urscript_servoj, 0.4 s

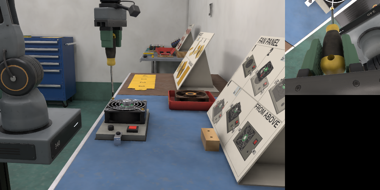R joints -11 -17 117 0 80 38, 335 54 239, 0 0 -100, -45 -89 0, 31. Torso joints 398. Base. Camera 503 -768 288, -8 97 -25, 100 9 1
servoj([-0.1914, -0.2969, 2.0490, 0.0031, 1.3920, 0.6553])
rq_move(170)
set_torso([0.398])
set_base([0.000, 0.000, 0.0000])

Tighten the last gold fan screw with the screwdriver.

servoj([-0.2035, -0.2963, 2.0495, -0.0069, 1.3931, -0.0304])
rq_move(196)
set_base([0.000, 0.000, 0.0001])
